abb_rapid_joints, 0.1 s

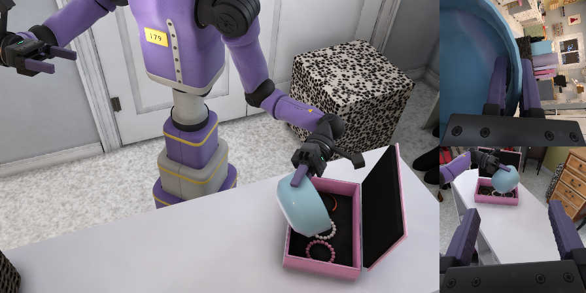R joints 52 36 -20 92 -49 84 -69, 349 -70 439, -19 98 -7, 94 20 27, 68. L joints -6 10 72 97 -90 76 -10, 258 420 217, 99 -9 -14, 8 -45 89, 11. Torso joints 464. Camera 799 510 904, -61 -31 -73, -45 89 -1
T_ROB_R: MoveAbsJ [51.6,35.7,-19.8,91.5,-49.2,84.2,-68.7], vmax, fine, tool0;
T_ROB_R: g_MoveTo 68.0;
T_ROB_L: MoveAbsJ [-6.3,9.8,71.5,97.4,-89.9,76.4,-9.9], vmax, fine, tool0;
T_ROB_L: g_MoveTo 11.4;
Set_torso [463.8];

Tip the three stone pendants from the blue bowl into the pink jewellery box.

T_ROB_L: MoveAbsJ [-4.5,8.0,75.1,93.3,-86.0,74.3,-11.5], vmax, fine, tool0;
T_ROB_L: g_MoveTo 0.0;
